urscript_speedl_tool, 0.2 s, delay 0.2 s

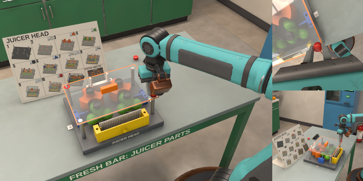R 59 723 769, 0 100 -1, 97 0 24, 26. Base. Camera 884, -1 68 73, 100 1 0

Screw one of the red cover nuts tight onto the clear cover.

speedl(in_tool([-0.002, -0.001, 0.001, -0.03, 0.01, 2.06]), a=5)
rq_move(230)
set_base([0.000, 0.000, 0.00])
